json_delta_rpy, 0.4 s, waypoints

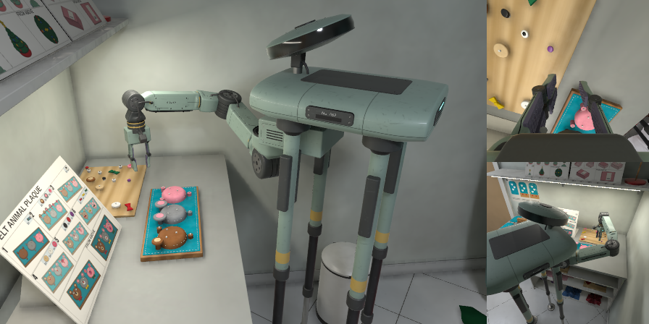R 728 107 104, -1 1 -100, -48 -88 0, 40. Base. Camera -307 1060 752, 47 -77 -43, -85 -52 1

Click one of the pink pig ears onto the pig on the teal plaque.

{"arm": {"position": {"x": 129.5, "y": -72.0, "z": -18.0}, "rotation": {"roll": -0.5, "pitch": -0.9, "yaw": -16.2}}, "base": {"forward": 0.0, "left": 0.1, "turn_left": 0.0}}
